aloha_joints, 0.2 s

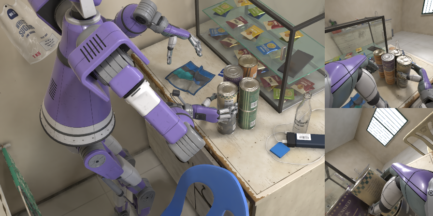R joints 38 42 -90 105 128 101 23, 413 -202 165, 98 19 -8, 19 -98 0, 67, tips 15 5 125, 20 88 125, 3 88 125, -13 88 122. L joints 39 22 -43 137 26 -94 57, 346 -27 284, -8 -37 -93, -97 23 -1, 96, tips 15 12 123, 21 -106 124, 4 -106 126, -13 -107 122. Torso joints 520. Camera -242 -1082 1331, 28 62 -74, 87 -49 -9
[0.677, 0.387, -0.749, 2.392, 0.461, -1.641, 1.001, 1.00, 0.015, 0.012, 0.123, 0.021, -0.106, 0.124, 0.004, -0.106, 0.126, -0.013, -0.107, 0.122, 0.670, 0.736, -1.575, 1.832, 2.232, 1.755, 0.395, 0.70, 0.015, 0.005, 0.125, 0.020, 0.088, 0.125, 0.003, 0.088, 0.125, -0.013, 0.088, 0.122, 0.520]

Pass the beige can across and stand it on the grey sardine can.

[0.674, 0.389, -0.750, 2.391, 0.460, -1.638, 1.000, 1.00, 0.015, 0.012, 0.124, 0.021, -0.106, 0.125, 0.004, -0.106, 0.125, -0.013, -0.107, 0.122, 0.662, 0.728, -1.573, 1.812, 2.230, 1.749, 0.405, 0.55, 0.018, 0.040, 0.120, 0.020, 0.067, 0.123, 0.004, 0.078, 0.123, -0.012, 0.083, 0.122, 0.520]
